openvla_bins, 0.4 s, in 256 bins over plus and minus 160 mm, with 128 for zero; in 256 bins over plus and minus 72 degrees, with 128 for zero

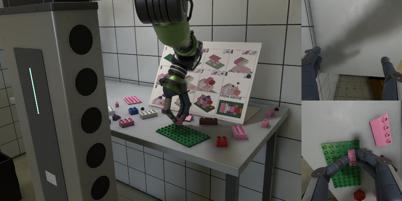R 91 58 952, 10 93 35, 79 -28 54, 9, tips 0 -12 144, 12 14 146, -12 14 146. L -355 -255 1478, 6 95 31, -62 27 -74, 126, tips 0 75 145, 12 -74 147, -12 -74 147. Base. Camera 1138, -6 -95 -31

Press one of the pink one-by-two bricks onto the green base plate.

127 129 129 129 128 128 0 128 128 128 128 127 128 128 127 128 128 128 128 128 128 128 255 128 128 128 128 128 128 128 128 128 128 128 128
